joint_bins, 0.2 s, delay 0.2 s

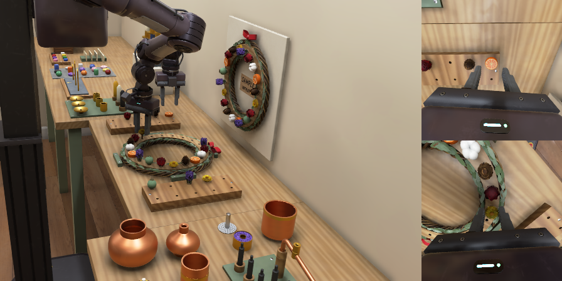R joints 65 -11 -114 80 -67 -21 138, 279 114 56, 0 0 -100, -69 73 0, 30. L joints 74 56 -109 93 -58 -11 31, 436 305 86, 0 0 -100, 100 -8 0, 44. Torso joints 857. Base. Camera -73 -1307 664, 37 84 -40, 93 -37 7

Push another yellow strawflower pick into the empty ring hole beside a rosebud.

121 131 133 125 127 121 151 0 128 128 128 128 128 128 128 102 128 128 128 128
